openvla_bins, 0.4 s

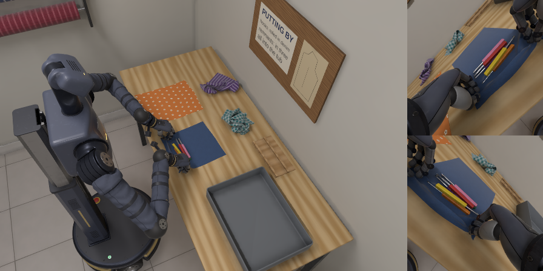R -116 162 1638, -2 62 78, 82 -44 37, 0, tips 16 42 126, 22 52 126, 7 49 126, -12 47 122, -28 49 110. L -202 16 1751, -1 61 79, -98 16 -14, 3, tips 16 -42 122, 21 -58 124, 4 -63 124, -13 -59 121, -28 -61 109. Base. Camera 1414, 1 -61 -79

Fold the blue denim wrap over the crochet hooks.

128 128 127 128 128 128 0 128 128 128 128 128 128 128 128 128 128 128 128 128 128 128 129 127 127 128 128 128 34 127 133 129 128 125 129 128 126 129 128 126 128 128 125 128 128 128 128
